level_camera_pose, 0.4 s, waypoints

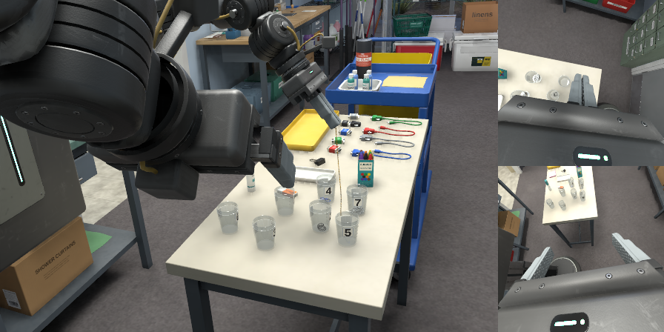R -40 181 386, 24 67 70, 96 -3 -29, 110. L 145 334 915, 54 80 -25, -42 -1 -91, 2. Camera 655, -3 42 91, 100 8 0
R490545347524567570596497471110 L536584479554580475458499409002

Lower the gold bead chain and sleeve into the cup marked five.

R490545346 L544584487558579479466500406000
